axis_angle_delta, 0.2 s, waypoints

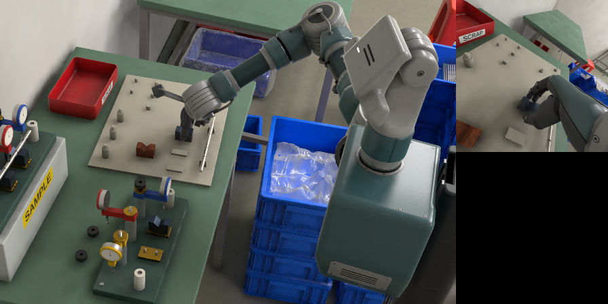R 511 -406 35, 17 2 -99, 16 -99 1, 29, tips 15 25 125, 24 67 126, 6 70 126, -10 41 66, -21 39 60. Base. Camera 115 884 1183, 16 -73 -67, -95 -29 10

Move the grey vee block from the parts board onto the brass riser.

position: 0.1 0.0 -0.6; rotation: 0.16 -0.90 0.40 0.1; gripper: 1.8; thumb: 0.0 0.5 0.0; index: 0.0 -0.7 0.0; middle: 0.0 -0.6 0.0; little: 0.0 0.0 0.0
base: 0.0 0.0 0.0
